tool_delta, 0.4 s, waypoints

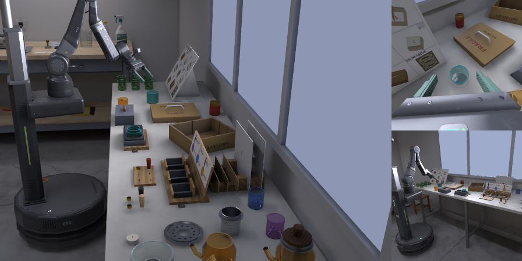R -271 648 2398, 69 67 -29, -39 0 -92, 95. Base. Camera 784, 1 37 93, 100 -2 0

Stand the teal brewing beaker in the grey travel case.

R468477529499500501500 B500500500
